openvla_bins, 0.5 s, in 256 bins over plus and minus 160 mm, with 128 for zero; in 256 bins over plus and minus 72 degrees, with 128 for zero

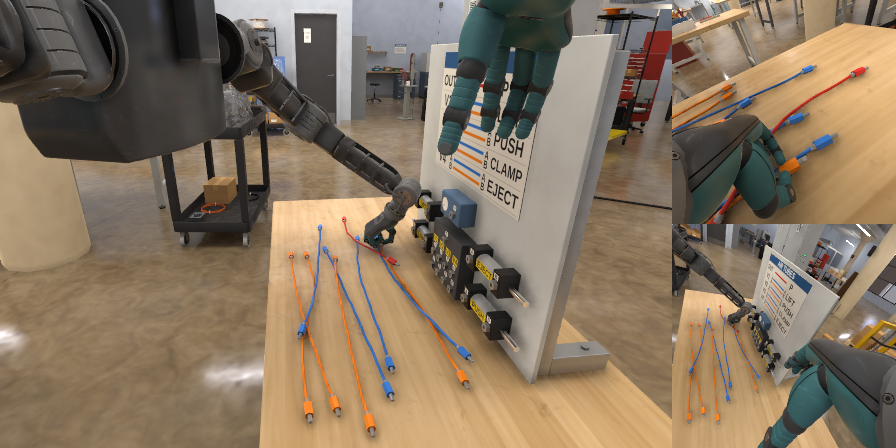R 123 -83 362, -15 87 47, 60 -31 74, 96, tips 15 -12 123, 21 106 124, 4 106 125, -13 107 122. L 144 70 1309, 22 77 60, 97 -17 -14, 2, tips 18 -34 108, 19 -58 108, 7 -45 63, -10 -42 56. Base. Camera 575, 0 -92 -38

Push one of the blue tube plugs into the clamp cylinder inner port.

128 128 128 128 128 128 255 128 128 128 128 128 128 128 128 128 128 128 128 110 90 111 126 161 138 0 127 134 133 127 123 133 128 127 127 128 127 127 128 128 128
